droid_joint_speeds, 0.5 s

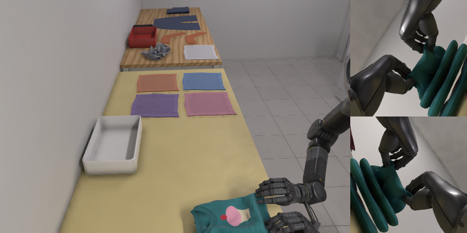R joints 8 32 -63 108 -111 -53 89, 399 -53 110, 99 1 -12, 9 53 84, 1, tips 19 41 124, 22 59 127, 3 56 127, -13 48 122, -28 50 109. L joints 0 28 -53 108 -118 -46 91, 398 54 110, 99 1 -12, -10 53 -84, 0, tips 21 -43 123, 22 -61 127, 5 -55 126, -13 -49 122, -28 -50 109. Torso joints 302. Base. Camera 661 573 823, 0 -85 -53, -100 2 -3

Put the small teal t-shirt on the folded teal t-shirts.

[-0.06, 0.02, -0.05, -0.02, -0.07, -0.08, 0.04, 1.00, 0.000, 0.000, 0.000, 0.000, 0.000, 0.000, 0.000, 0.000, 0.000, 0.000, 0.000, 0.000, 0.000, 0.000, 0.000, -0.06, 0.01, -0.06, -0.02, -0.06, -0.08, 0.02, 1.00, 0.000, 0.000, 0.000, 0.000, 0.000, 0.000, 0.000, 0.000, 0.000, 0.000, 0.000, 0.000, 0.000, 0.000, 0.000, 0.000, 0.000, 0.000, 0.000]
